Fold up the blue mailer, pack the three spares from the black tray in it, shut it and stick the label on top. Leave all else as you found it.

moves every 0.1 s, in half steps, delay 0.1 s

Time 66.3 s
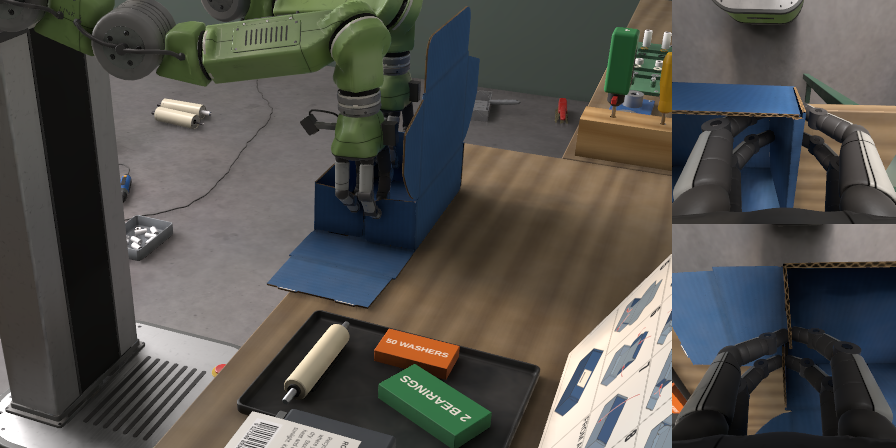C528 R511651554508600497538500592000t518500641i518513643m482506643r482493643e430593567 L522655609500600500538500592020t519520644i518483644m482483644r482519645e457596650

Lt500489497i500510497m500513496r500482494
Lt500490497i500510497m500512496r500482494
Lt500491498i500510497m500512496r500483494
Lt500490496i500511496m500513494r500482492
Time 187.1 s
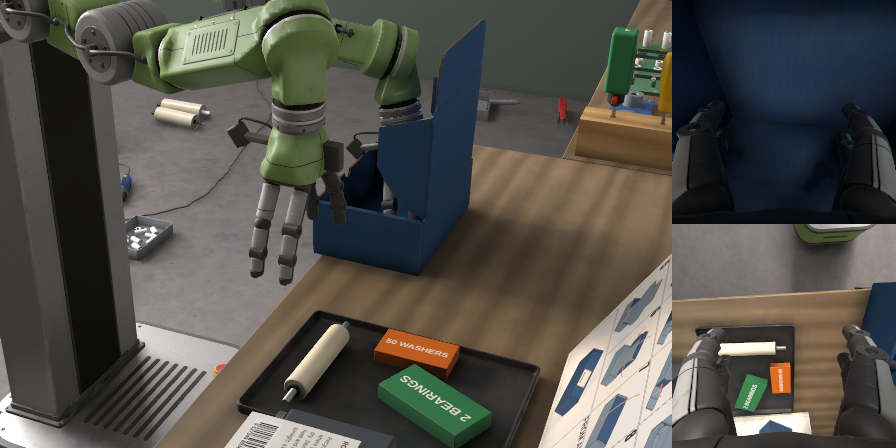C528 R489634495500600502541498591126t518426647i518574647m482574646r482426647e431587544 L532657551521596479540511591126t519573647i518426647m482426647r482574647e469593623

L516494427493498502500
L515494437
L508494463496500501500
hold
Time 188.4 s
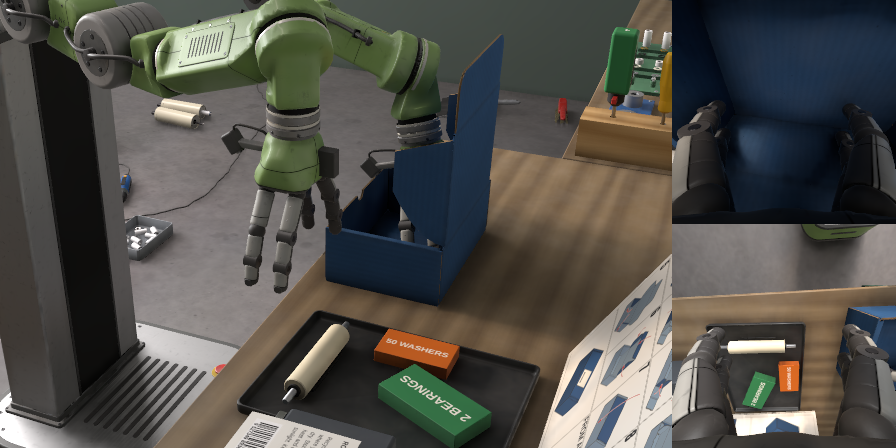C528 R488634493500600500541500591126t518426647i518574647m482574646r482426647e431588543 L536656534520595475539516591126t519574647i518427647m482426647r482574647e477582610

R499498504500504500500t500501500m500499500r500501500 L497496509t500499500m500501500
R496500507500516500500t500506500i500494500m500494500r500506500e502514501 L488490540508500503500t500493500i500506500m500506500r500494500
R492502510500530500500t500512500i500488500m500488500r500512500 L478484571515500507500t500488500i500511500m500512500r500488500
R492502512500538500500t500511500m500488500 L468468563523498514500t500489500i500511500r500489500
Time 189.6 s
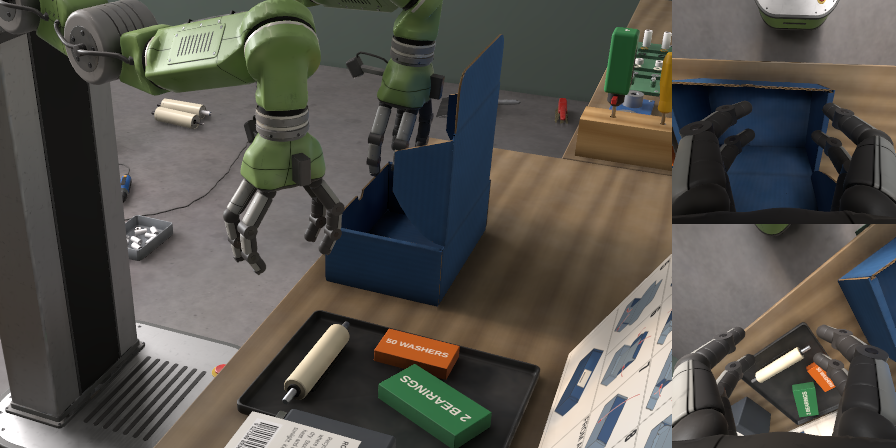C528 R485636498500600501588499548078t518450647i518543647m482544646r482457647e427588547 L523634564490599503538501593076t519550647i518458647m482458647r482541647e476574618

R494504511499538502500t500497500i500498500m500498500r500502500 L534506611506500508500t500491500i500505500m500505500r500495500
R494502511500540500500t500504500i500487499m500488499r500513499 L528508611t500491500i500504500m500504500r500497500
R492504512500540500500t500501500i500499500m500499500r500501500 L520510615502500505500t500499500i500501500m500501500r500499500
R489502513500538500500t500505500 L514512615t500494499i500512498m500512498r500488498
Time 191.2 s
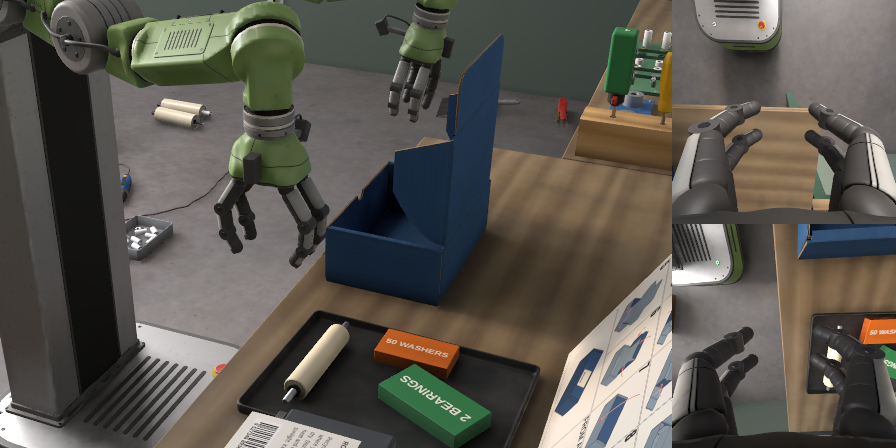C528 R480639505500600500591500459067t518459647i518541647m482541646r482459647e421587553 L533643640484599506538500593053t519535647i518466647m482466647r482534647e468586655

hold
hold
L498498499
hold
hold
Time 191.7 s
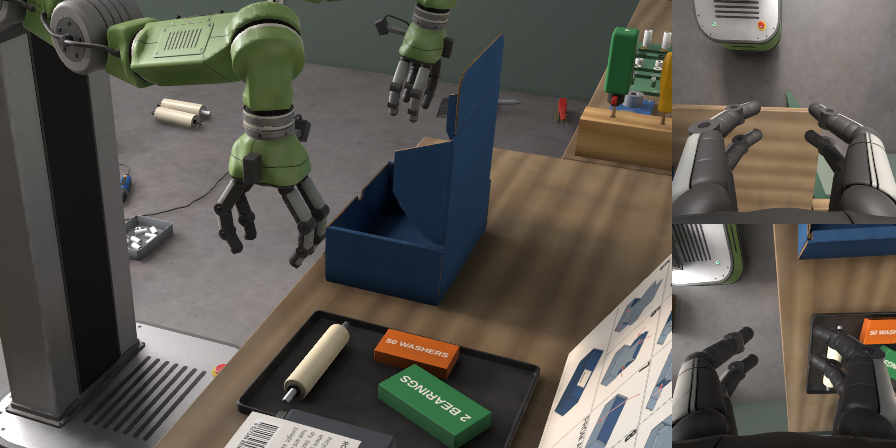C528 R480639505500600500591500459067t518459647i518541647m482541646r482459647e421587553 L533643639484599506538500593053t519535647i518466647m482466647r482534647e468586655

hold
B502497500
B508488500
B517476500
B525464500
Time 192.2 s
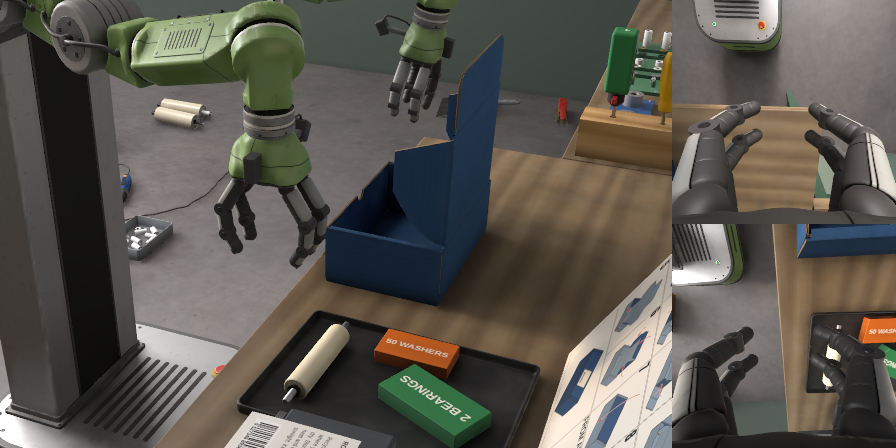C528 R481638504500600500591500459067t518459647i518541647m482541646r482459647e422587551 L533643638484599506538500593053t519535647i518466647m482466647r482534647e469586653

B531455500
B534450500
B535450500
B531455500
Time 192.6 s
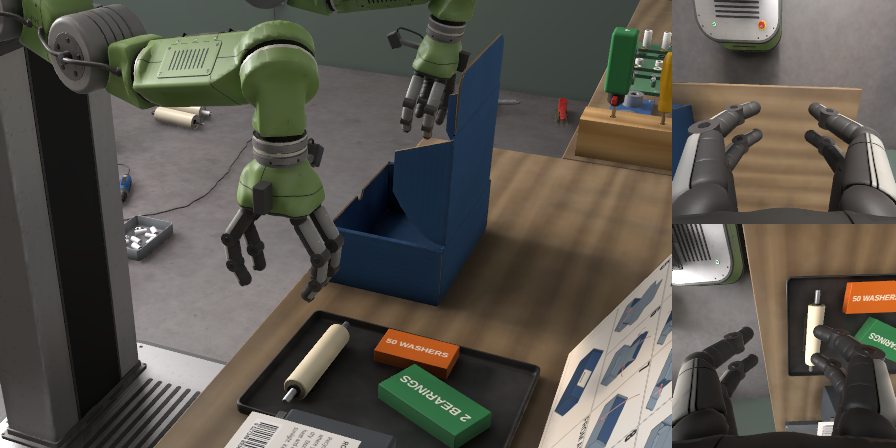C528 R485639482500600500591500459067t518459647i518541647m482541646r482459647e426587531 L538643617484599506538500593053t519535647i518466647m482466647r482534647e473586633

B525463500
B518474500
B509487500
hold
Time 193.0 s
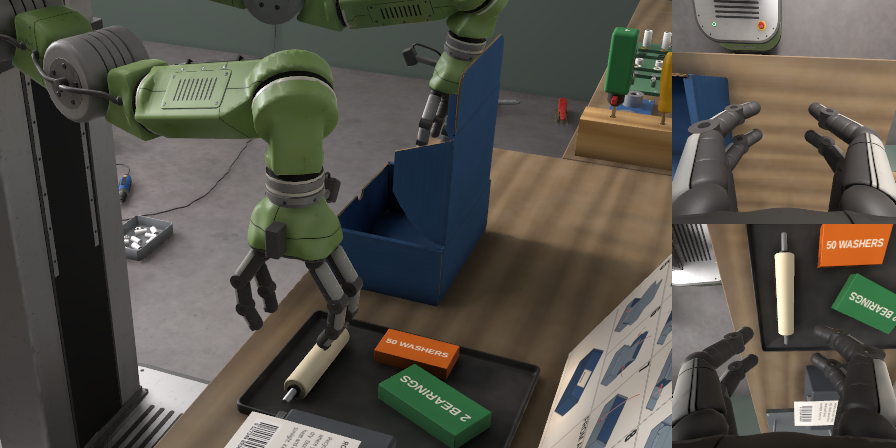C528 R490640462500600501591500459067t518459647i518541647m482541646r482459647e430587512 L542643597484599507538500593053t519535647i518466647m482466647r482534647e477586614

hold
hold
hold
hold
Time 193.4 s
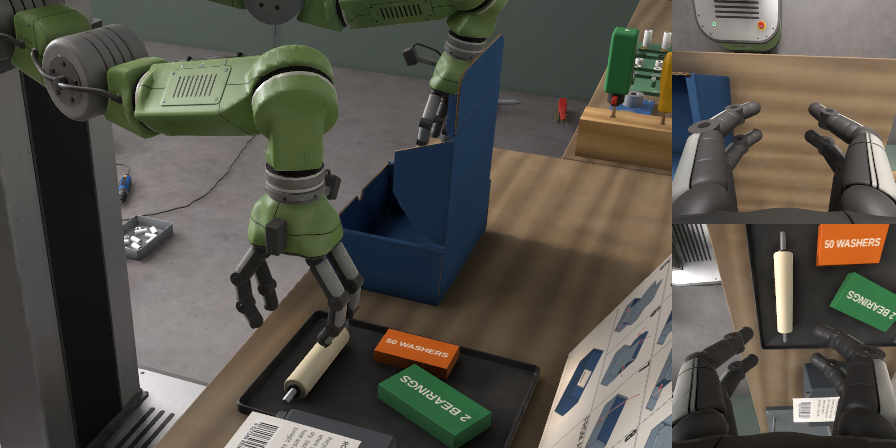C528 R489638463500600500591500459067t518459647i518541647m482541646r482459647e430587511 L542643598484599506537500593053t519535647i518466647m482466647r482534647e477586613

hold
hold
hold
hold
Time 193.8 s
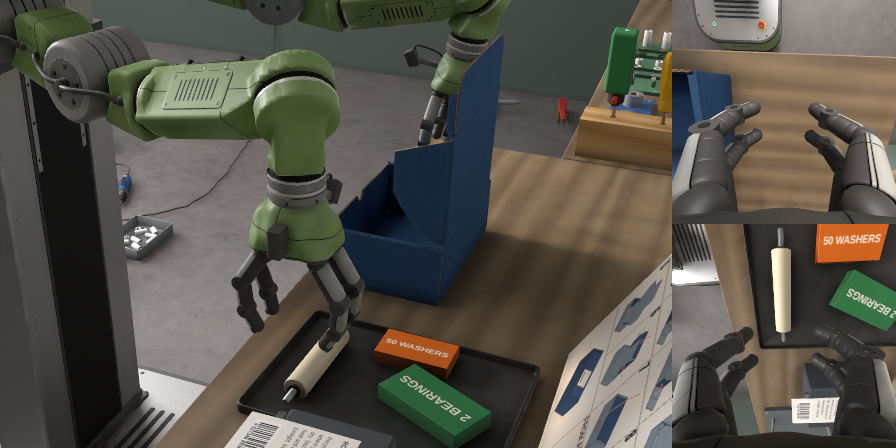C528 R490639462500600501591500459067t518459647i518541647m482541646r482459647e431587511 L542643597484599506538500593053t519535647i518466647m482466647r482534647e478586613

hold
R500496500 L500496500
R500488500e503488499 L498488499e503488499
R497476501e501476498 L498476499e503476499
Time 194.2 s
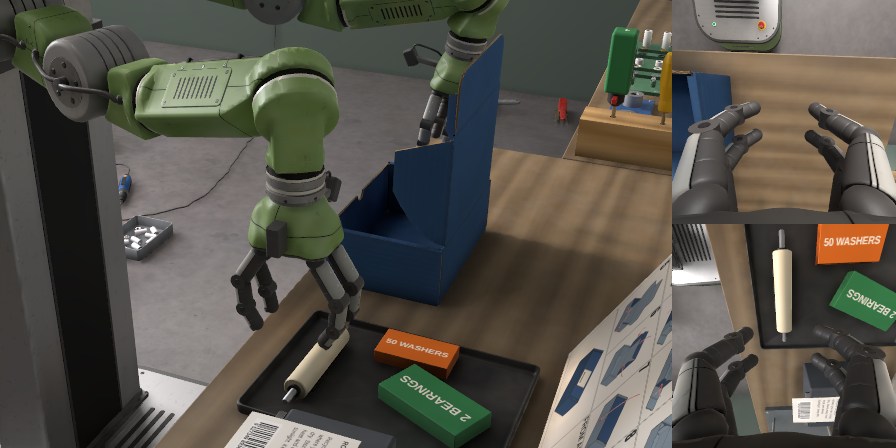C528 R490639462500600500591500459067t518459647i518541647m482541646r482459647e431587511 L542643597484599506538500593053t519535647i518466647m482466647r482534647e478586613

R497470501e500470500 L497470501e502472501
R497478501 L497478501e503480499
hold
hold
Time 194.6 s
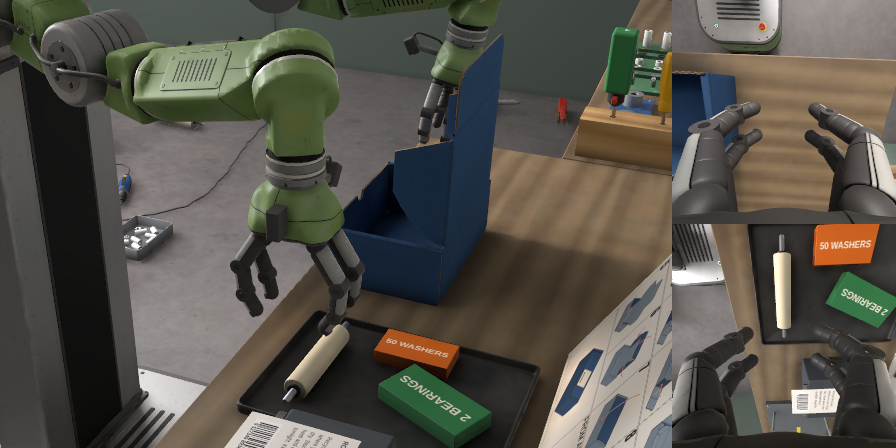C528 R490634462500600500591500459067t518459647i518541647m482541646r482459647e431582511 L542638597484599506538500593053t519535647i518466647m482466647r482534647e477581613

L499500502
hold
hold
R507522523t500505500i500495500m500495500r500505500
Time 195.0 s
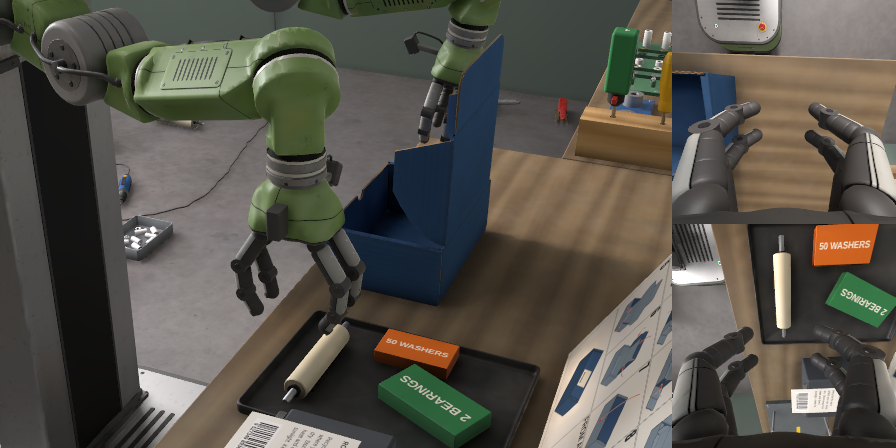C528 R490634462500600500591500459067t518459647i518541647m482541646r482459647e431582511 L542638597484599506538500593053t519535647i518466647m482466647r482534647e478581613

R518548546
R523562556t500505500i500495500m500495500r500505500
R522560552t500505500i500495500m500495500r500505500
R514562534t500505500i500495500m500495500r500505500
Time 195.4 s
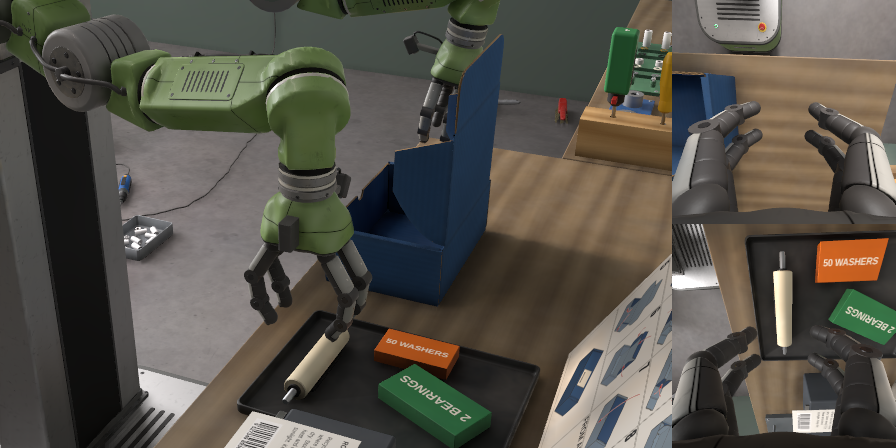C528 R493642470500600500591500459058t518463647i518537647m482537646r482464647e430585514 L542638597484599506538500593053t519535647i518466647m482466647r482534647e477581613

R504562514t500505500i500495500m500495500r500505500
R497554501t500506500i500495500m500495500r500505500
R496542499t500506500i500495500m500495500r500505500
R497528501498500499500t500506500i500495500m500495500r500505500
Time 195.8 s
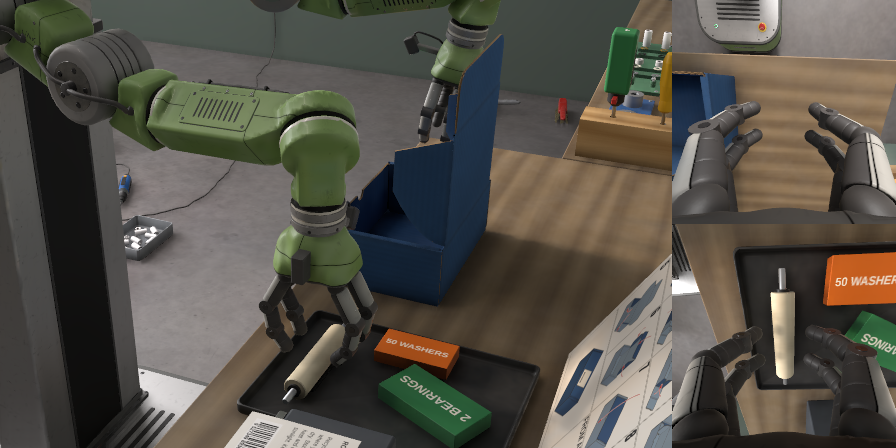C528 R495655474500600500591500459047t518469647i518532647m482531646r482469647e430590516 L542638597484599506538500593053t519535647i518466647m482466647r482534647e477581613

R499516502t500506500i500494500m500495500r500505500
R499506502t500506500i500494500m500495500r500505500
Rt500506500i500494500m500495500r500505500
Rt500506500i500494500m500495500r500505500
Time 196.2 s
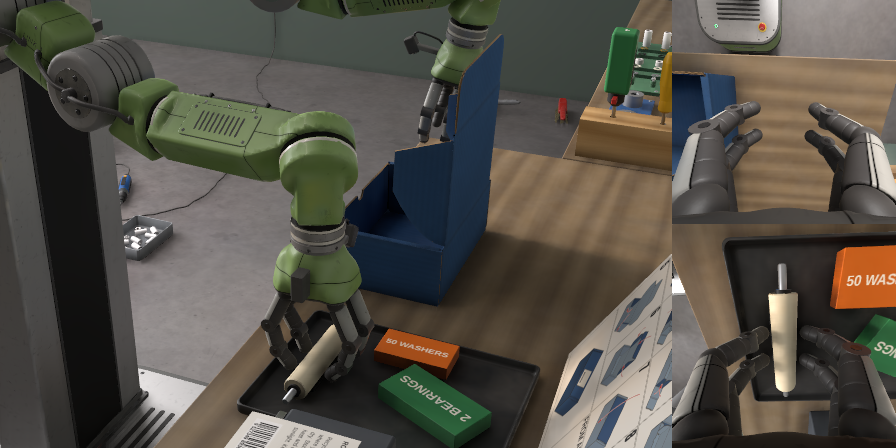C528 R495659474500600500591500459032t518477647i518525647m482526646r482475647e430591516 L542638597484599506538500593053t519535647i518466647m482466647r482534647e477581613

Rt500506500i500494500m500495500r500505500
Rt500501500i500498500m500495500r500505500
Rt500500499i500500499m500499500r500505500
Rt500504499i500496499m500498500r500502500
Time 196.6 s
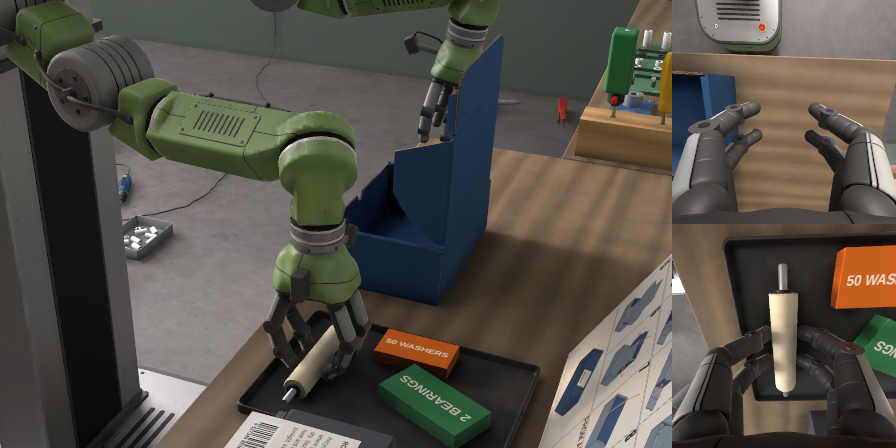C528 R495659474500600500591500459025t518480648i518521647m482521647r482480647e430591516 L542638597484599506538500593053t519535647i518466647m482466647r482534647e477581613

Rt500509497i500490497m500493497r500507497
Rt500512496i500484495m500486495r500512495
Rt500513495i500482494m500483494r500515494
Rm500484495
hold
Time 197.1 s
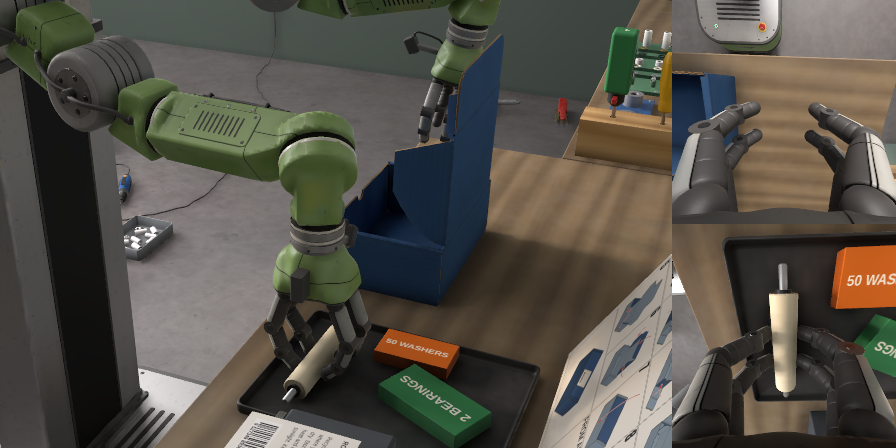C528 R495659474500600500591500459023t518482647i518520647m482520646r482481646e430591516 L542638597484599506538500593053t519535647i518466647m482466647r482534647e477581613

R500488500m500485495
R497472501
R497448501
R497428501
R500412500
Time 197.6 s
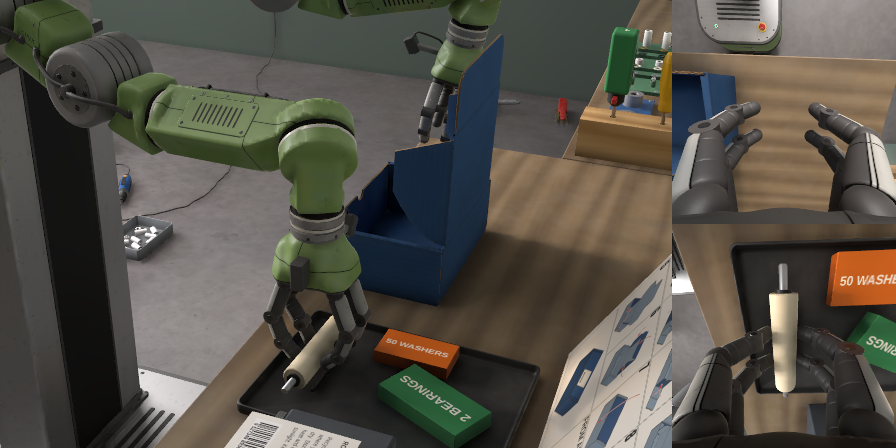C528 R495654474500600500591500459023t518482647i518520647m482520646r482481646e429589516 L542638597484599506538500593053t519535647i518466647m482466647r482534647e477581613

R497412501
R497442501
hold
hold
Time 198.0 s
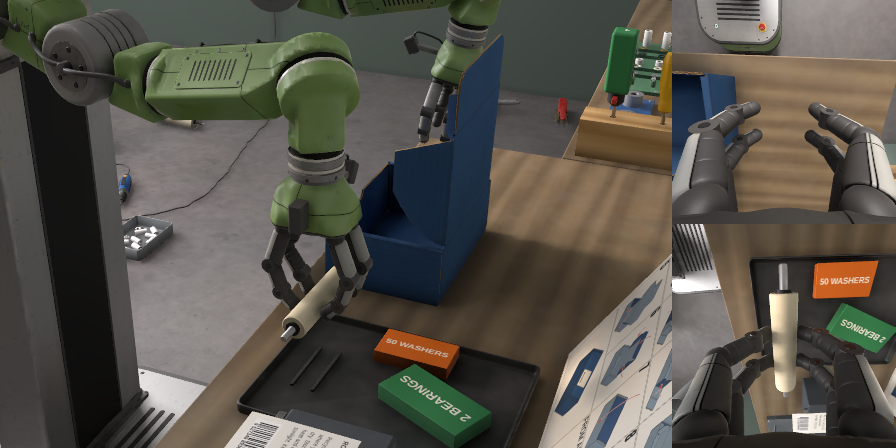C528 R495638474500600499591499459023t518482647i518520647m482520646r482481646e430583516 L542638597484599506538500593053t519535647i518466647m482466647r482534647e477581613

hold
hold
hold
R507486542502498505500
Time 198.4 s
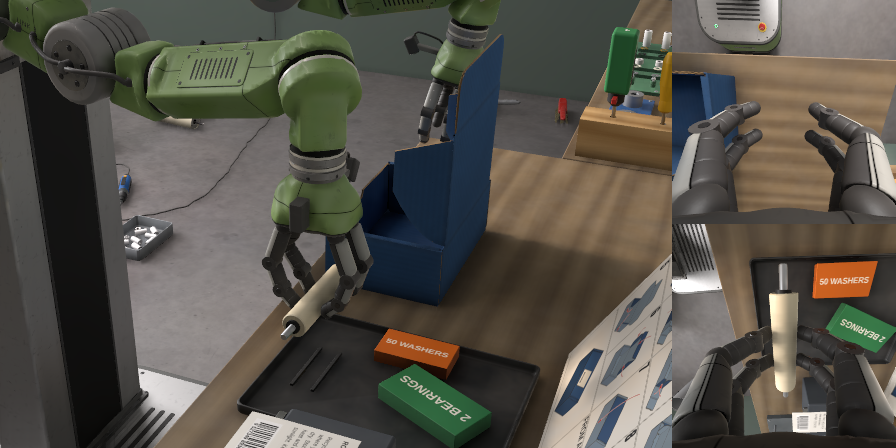C528 R495638474500600500591500459023t518482647i518520647m482520646r482481646e430583516 L542638597484599506538500593053t519535647i518466647m482466647r482534647e477581613

R514478583507496511500e513488517
R511478605506496513500e506496525
R501484608503496510500e494506530
R492492609502498505500e480514533 Le503498499
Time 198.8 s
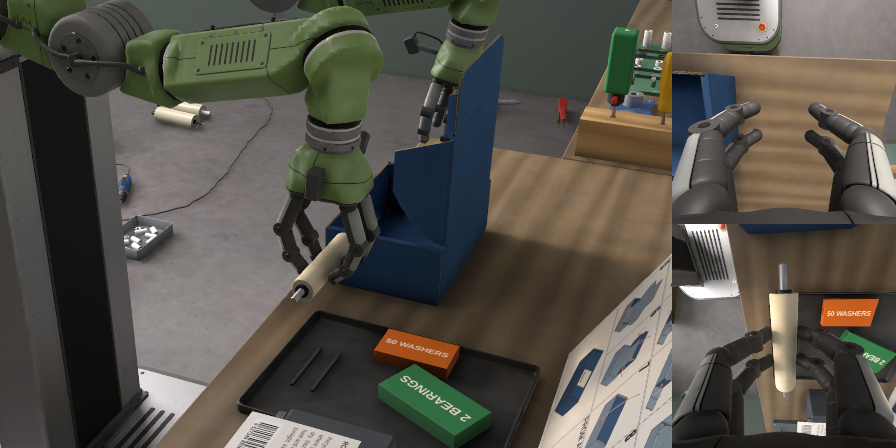C528 R497635490493600502592507461023t518482647i518520647m482520646r482481646e431582519 L542638597484599506538500593053t519535647i518466647m482466647r482534647e477581613

R487496607e475512531
R489498606
R497498607
R512500608
